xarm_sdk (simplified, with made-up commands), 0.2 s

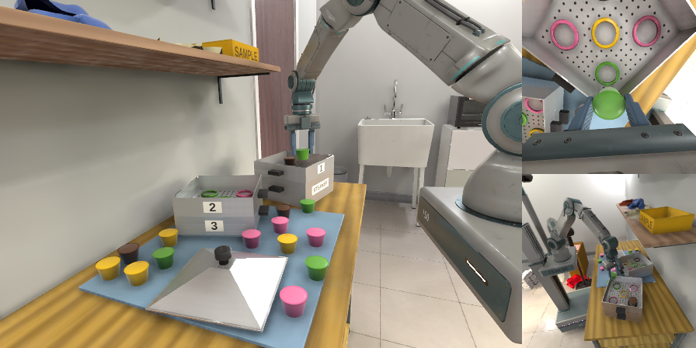R 444 -425 192, -1 1 -100, -94 -34 0, 47. Camera 401 543 382, 18 -95 -27, -98 -18 -4
arm.set_servo_cartesian([444.4, -424.9, 191.9, 179.8, 0.8, -69.9])
arm.set_gripper_position(366)

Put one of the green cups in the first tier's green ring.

arm.set_servo_cartesian([452.9, -445.1, 185.0, 179.9, 0.5, -70.0])
arm.set_gripper_position(355)
